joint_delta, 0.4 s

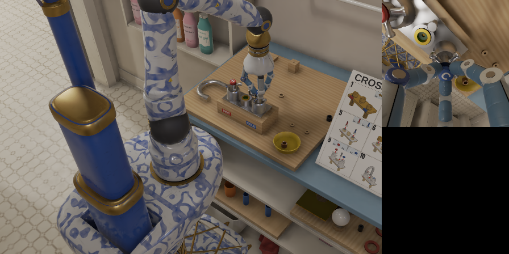R joints -53 9 -68 125 10 51 56, 388 -62 900, 1 -1 -100, 23 -97 1, 14, tips 0 -14 145, 13 7 145, -14 8 146. Torso joints 432. Base. Camera -485 -652 1799, 49 52 -70, 65 -76 -10

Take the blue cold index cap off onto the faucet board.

R482478490490473517526510t500528482i467481472m533480472 B500500500
